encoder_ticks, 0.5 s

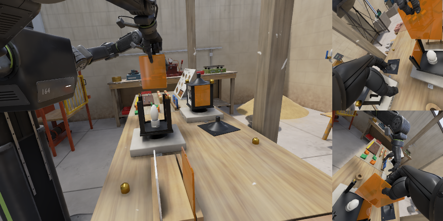R joints 112 21 -95 96 120 -47 -13, 453 101 355, 2 13 -99, 10 99 13, 0, tips 12 33 104, 20 42 105, 5 43 104, -8 35 47, -18 35 43. L joints 131 78 -117 122 92 -62 19, 462 281 302, 0 0 -100, -90 44 0, 48, tips 13 -9 105, 20 -69 105, 5 -69 105, -8 -34 55, -18 -33 50. Torso joints 701. Base. Camera 529 -568 339, -5 96 -28, 100 3 -8
3327,2288,971,3143,3413,1510,1898,0,12,33,104,20,42,105,5,43,104,-8,35,47,-18,35,43,3537,2938,716,3432,3097,1345,2259,48,13,-9,105,20,-69,105,5,-69,105,-8,-34,55,-18,-33,50,701,0,0,2048

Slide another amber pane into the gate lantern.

3255,2159,1023,3033,3459,1459,1744,0,19,71,78,14,21,94,4,26,93,-8,35,47,-18,35,43,3538,2937,716,3433,3097,1345,2262,48,13,-9,105,20,-70,105,5,-69,105,-8,-34,55,-17,-33,50,701,0,0,2048
